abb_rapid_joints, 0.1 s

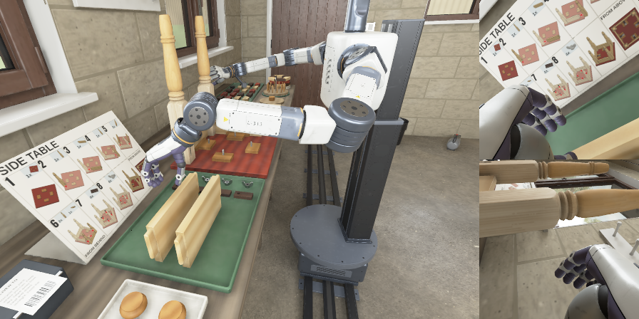R joints 70 66 -79 88 2 21 32, 686 -286 1000, 85 21 -47, 8 85 52, 60, tips 15 9 124, 21 84 126, 4 84 126, -13 85 121, -27 87 109. L joints 55 66 -43 72 75 -59 -7, 629 542 927, 5 4 -100, -100 8 -5, 35, tips 15 -22 125, 21 -72 125, 4 -72 126, -12 -73 122, -27 -75 110. Torso joints 648. Base. Camera 382 1086 1284, 9 -88 -47, -100 -9 -3
T_ROB_R: MoveAbsJ [69.6,65.6,-79.1,88.3,2.3,20.9,32.0], vmax, fine, tool0;
T_ROB_R: g_MoveTo 60.2;
T_ROB_R: Set_thumb [15.1,9.2,124.4];
T_ROB_R: Set_index [20.8,84.5,125.7];
T_ROB_R: Set_middle [4.4,84.3,125.5];
T_ROB_R: Set_ring [-12.8,84.6,121.2];
T_ROB_R: Set_little [-27.4,86.8,109.3];
T_ROB_L: MoveAbsJ [54.7,66.5,-42.9,72.2,74.7,-59.0,-6.9], vmax, fine, tool0;
T_ROB_L: g_MoveTo 35.3;
T_ROB_L: Set_thumb [15.4,-21.8,124.7];
T_ROB_L: Set_index [21.1,-72.0,125.4];
T_ROB_L: Set_middle [3.6,-72.2,125.6];
T_ROB_L: Set_ring [-12.4,-72.8,121.7];
T_ROB_L: Set_little [-27.4,-74.7,109.6];
Set_torso [647.5];
Set_base [0.0,0.0,0.0];

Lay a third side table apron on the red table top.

T_ROB_R: Set_thumb [15.3,8.9,124.3];
T_ROB_R: Set_index [20.8,84.7,125.7];
T_ROB_R: Set_middle [4.4,84.3,125.6];
T_ROB_R: Set_little [-27.3,86.8,109.3];
T_ROB_L: MoveAbsJ [56.6,64.8,-41.6,64.8,82.9,-64.2,-22.1], vmax, fine, tool0;
T_ROB_L: g_MoveTo 35.5;
T_ROB_L: Set_thumb [15.5,-21.5,124.7];
T_ROB_L: Set_middle [3.6,-72.3,125.6];
T_ROB_L: Set_ring [-12.3,-72.8,121.7];
T_ROB_L: Set_little [-27.5,-74.9,109.6];
Set_base [0.0,-0.1,0.0];
